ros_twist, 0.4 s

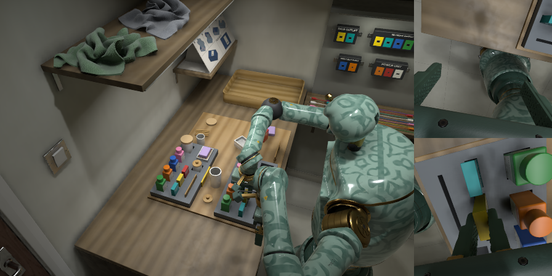R 424 68 91, 0 0 -100, 100 0 0, 15. L 318 266 230, 0 0 -100, 0 -100 0, 110. Base. Camera 267 797 1058, 29 -68 -67, -93 -37 -3

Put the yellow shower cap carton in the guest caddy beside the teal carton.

right_twist: {linear: {x: -0.001, y: -0.001, z: -0.022}, angular: {x: 0.00, y: 0.00, z: 0.00}}
right_gripper: {position: 0.013}
left_twist: {linear: {x: 0.000, y: 0.000, z: 0.000}, angular: {x: 0.00, y: 0.00, z: 0.00}}
left_gripper: {position: 0.110}
cmd_vel: {linear: {x: 0.000, y: 0.000}, angular: {z: 0.000}}
